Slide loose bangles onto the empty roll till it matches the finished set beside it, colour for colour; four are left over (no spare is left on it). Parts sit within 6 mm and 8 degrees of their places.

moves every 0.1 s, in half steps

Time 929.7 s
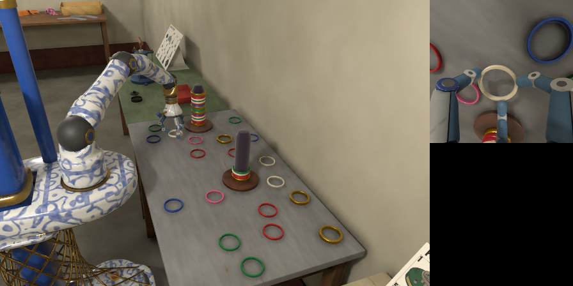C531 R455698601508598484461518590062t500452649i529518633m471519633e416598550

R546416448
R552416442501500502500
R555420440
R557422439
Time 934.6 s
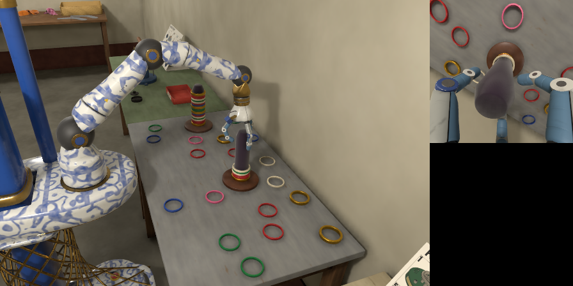C531 R527662521506599487461514591069t500449650i532520637m468521637e449576507

R500420500t500490498i510504510m490504510
R500414500t500491498i512506508m488505508e486484496
R499418498t500496498i508503503m492503503
R498438501
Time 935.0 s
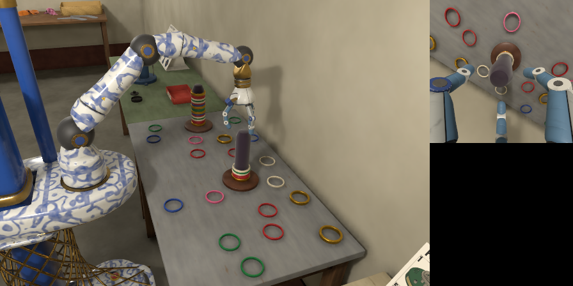C531 R527644521506599487461514591093t500439647i544526646m456526647e447572506

R499458498t500501499
R502480499t500503500
Rt500504500
R500500500t500504500
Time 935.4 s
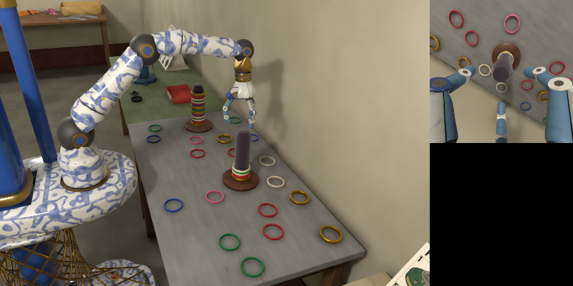C531 R528641521506599487461514591091t500443647i545526646m455526646e446572505

Rt500504500
Rt500504500
Rt500504500
R492502510t500504500i495497500m505497500
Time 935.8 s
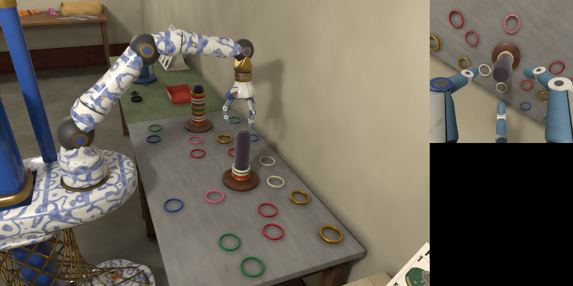C531 R527641521506599487461514591088t500448647i545526646m455526646e446571505

R474502527t500509500i490494496m510494496
R457508549t500512495i489494494m511494494
R442518564t500512492i490494490m510494490
R435528571t500511489i495497494m505497494
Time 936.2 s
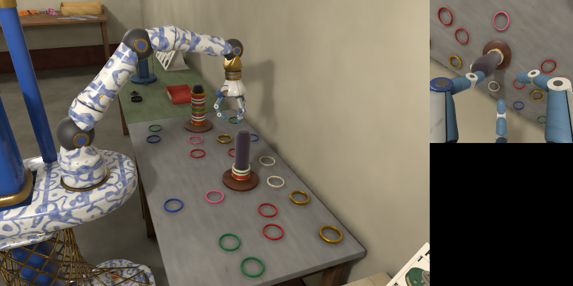C531 R518644532506599487461514591058t500462640i532518638m468518638e441568508

R435538571498500501500t500506493i496498494m504498494
R438546569t500502497i497498495m503498495
R440554568498500501500
R442560564t500501499
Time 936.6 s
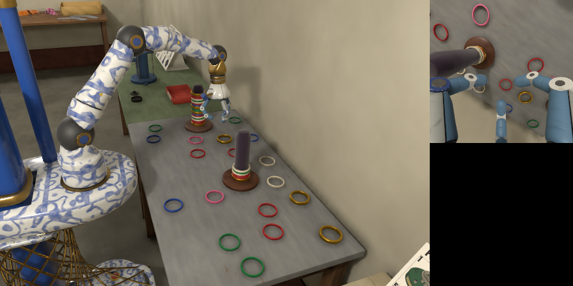C531 R504654547506599485461516591050t500465635i528516632m472516633e434567515

R445566560499500498500t500502498e479514540
R447570556t500502500i498499499m502499499e480518542
R449572555500500500500t500503501i494497498m506497498
R453576551500500500500t500501499i500501501m500500501
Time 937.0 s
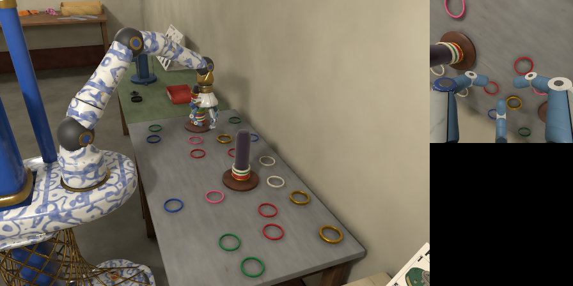C531 R493669559507599485461517590043t500469635i525514631m475514631e431571523

R457580549t500500498m498501501
R458582548500500500500i503502501
R461586544498500501500
R464584537
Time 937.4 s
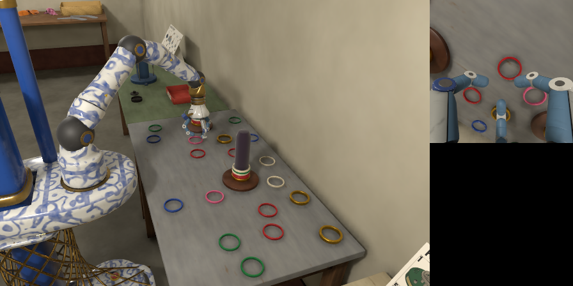C531 R485687568506598483461518590047t500468633i527516632m473516633e430579532

R472576531499500498500
R480560521
R489542513
R494522506
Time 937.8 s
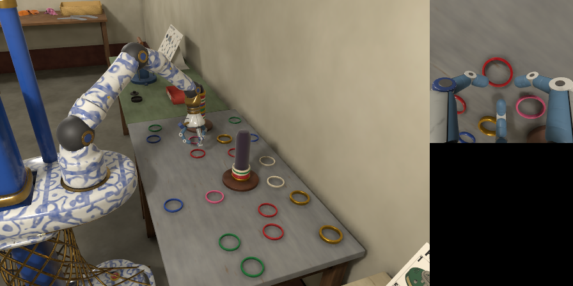C531 R481699572507598483461519590048t500468633i528516632m472516633e430587538

R498508501
hold
hold
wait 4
Rt500476509
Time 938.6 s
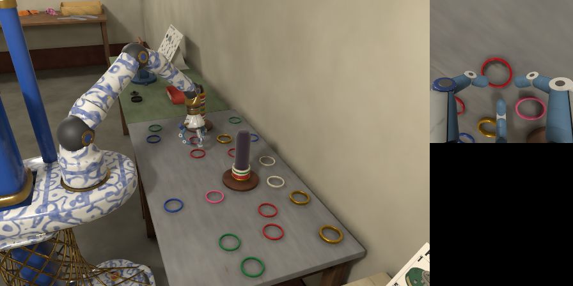C531 R481699572507598483461518590048t500468633i528516632m472516633e430587538

hold
Rt500479507
Rt500489503
Rt500494502
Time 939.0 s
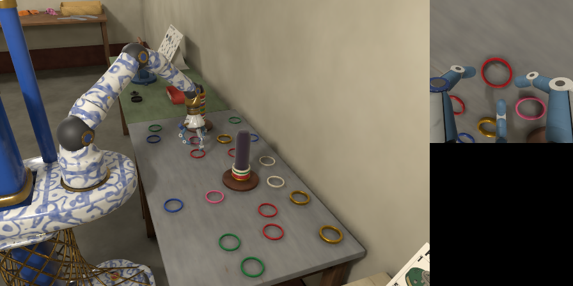C531 R481699572507598483461518590065t500442643i528516632m472516633e430587538

Rt500495502
Rt500494502
Rt500492502
hold
hold
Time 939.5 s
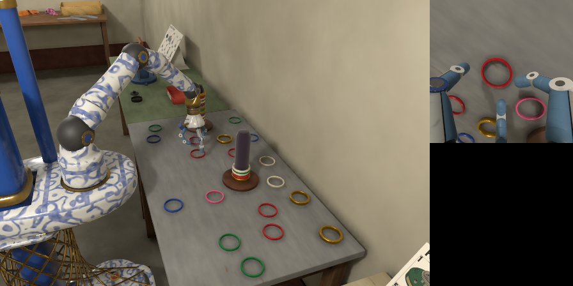C531 R481699572507598483461518590072t500431647i528516632m472516633e430587538

R501514497
R501530497
R499536498
R500534500t500499500
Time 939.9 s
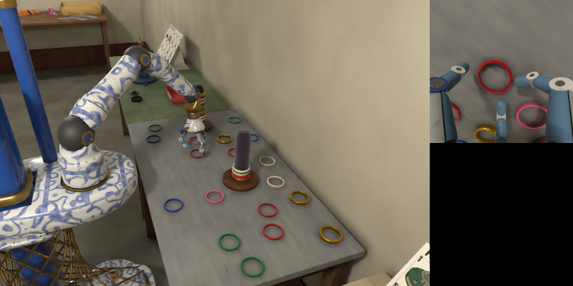C531 R481705572507598483461518590073t500430647i528516632m472516633e431590539

R500524500e499516510
R500516500
hold
R500502500
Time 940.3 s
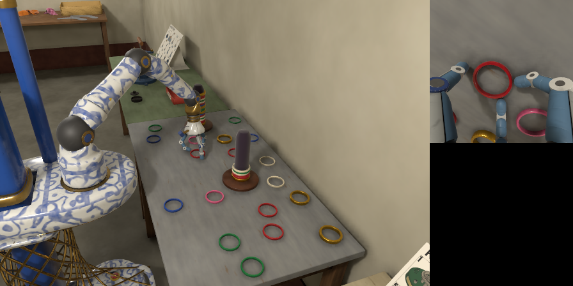C531 R481708572507598483461518590073t500429647i528516632m472516633e431593540

hold
hold
Rt500511501
Rt500517502
Rt500517502
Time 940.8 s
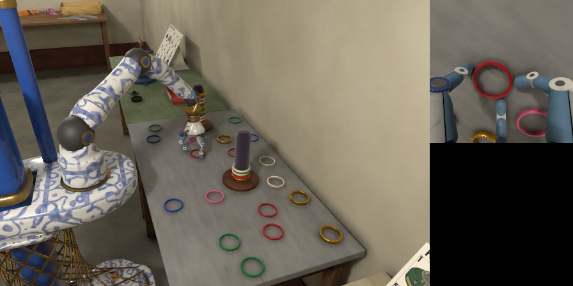C531 R481708572507598483461518590067t500439648i528516632m472516633e431593540

Rt500516500
Rt500516499
Rt500516499
Rt500513500i499498500
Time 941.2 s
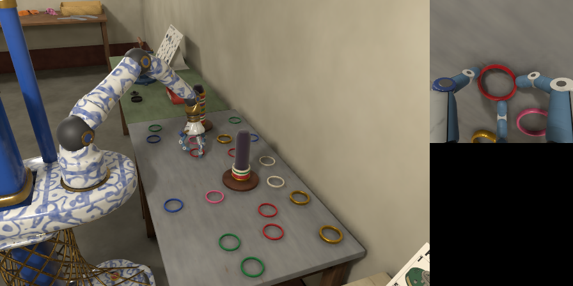C531 R481708572507598483461518590062t500450648i529518633m471518633e431592540

Ri498497499m502496499
Rt500510499i497496499m503496499
hold
Ri496497499
hold
R500498500
R502480496
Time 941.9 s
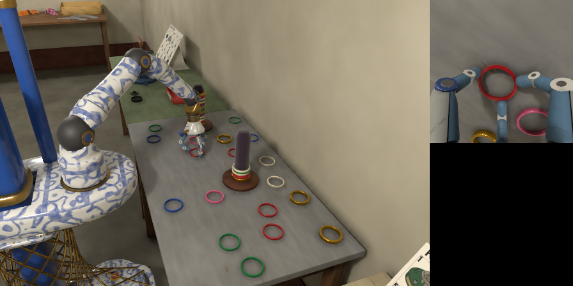C531 R481707572507598483461518590062t500451649i529519633m471519633e431592540

R506454494
R512424486
R517404478501500502500
R523394472
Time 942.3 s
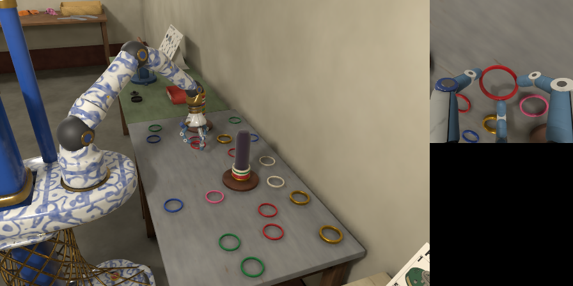C531 R483693569507598484461518590062t500453649i530519634m470518633e430583535

R529394467501500502500
R535396461
R539400456500500500500e497458460
R543406451500500500500e498466462
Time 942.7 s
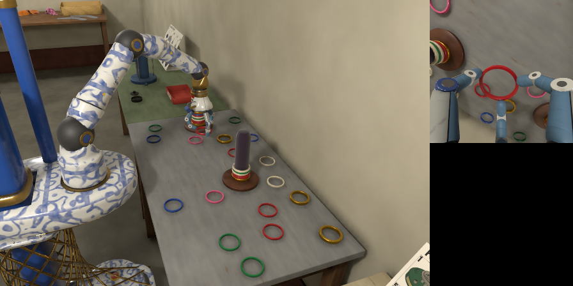C531 R490671561507599485461517590062t500453649i530519634m470517633e430572525

R550412447501500502500e507472461
R555418440e514478461
R561426434500500500500e517484462
R563438430500500500500
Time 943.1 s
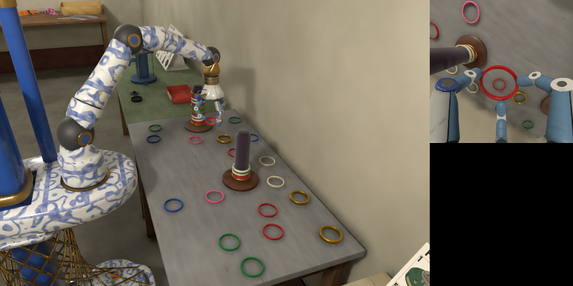C531 R502654549506599486461515591062t500453649i530519634m470517633e432567517

R568448426
R572460421503500501500
R575472419
R573484423
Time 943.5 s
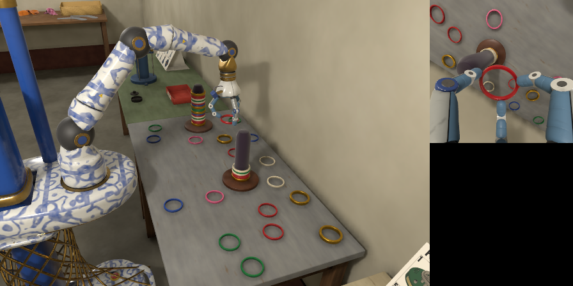C531 R517645533505599487460514591062t500453649i530519634m470517633e440568509

R565494432
R545500450
R527500468
R512500486
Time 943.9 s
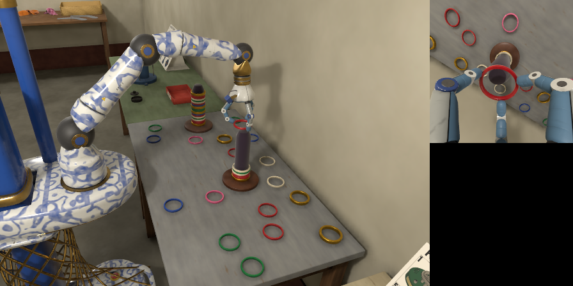C531 R527644522505599487460514591062t500453649i530520634m470517633e447572505

hold
hold
hold
hold
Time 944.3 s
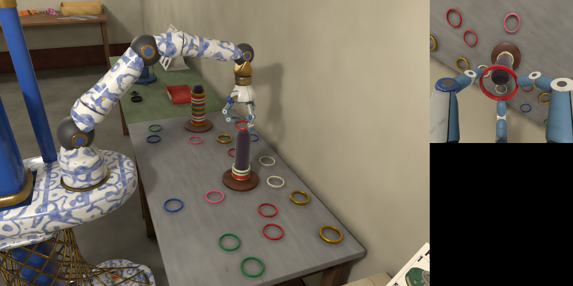C531 R528644521506599487460514591062t500453649i530520634m470517633e447572505

R502516499502500499500
R501534497
R501542497502500499500
R500542500
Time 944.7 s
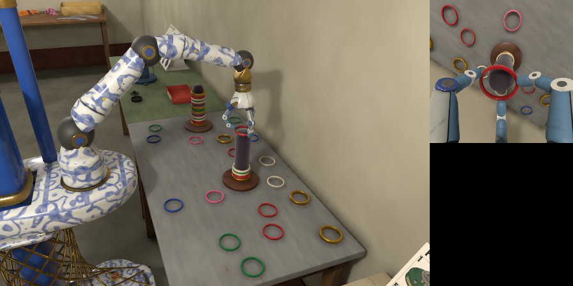C531 R528651521506599488460513591062t500453649i530520634m470517633e447573505

R500544500502500499500
R500548500
R500556500e507514512
R500560500
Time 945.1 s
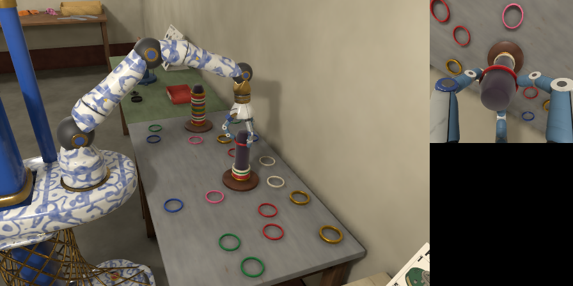C531 R528662521506599489460513591062t500453649i530520634m470517633e449575506

R500548500
R499532498
R500514500
hold
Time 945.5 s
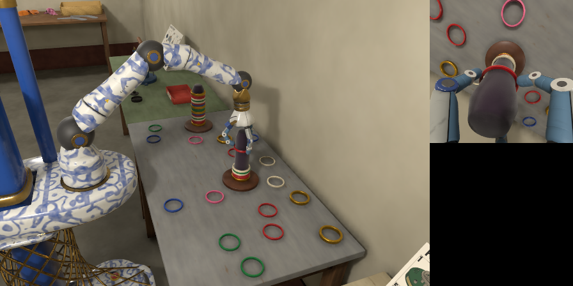C531 R528668521506599489460513591062t500453649i530520634m470517633e450577508

R500500500
hold
Rt500506499i496497498m503498499
R500498500t500502500i499499500m501499500
R500496500t500499500i500500501m500500501
R500494500t500498500i501501502m499501502
R500490500i502501503m498501503
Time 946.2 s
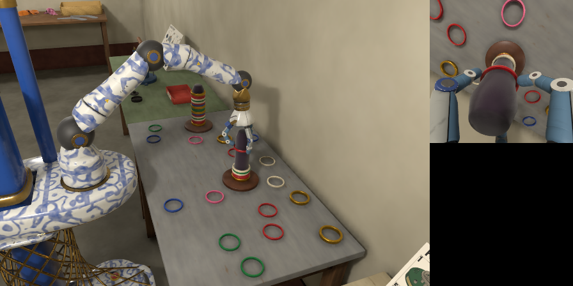C531 R528667521506599489460513591064t500452649i530520635m469518634e450577508

R500478500t500492500i506502508m494503508
R499462498t500489499i509504510m491505511
R499438498t500490499i512505508m488507509
R500418500t500494498
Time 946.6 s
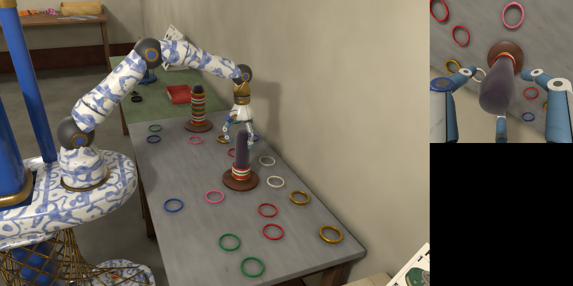C531 R528659521507599489460513591086t500442648i541525645m459524646e448574506

R498414501t500498499
R497418499t500501499
R499436498t500503500
R502458499t500503500
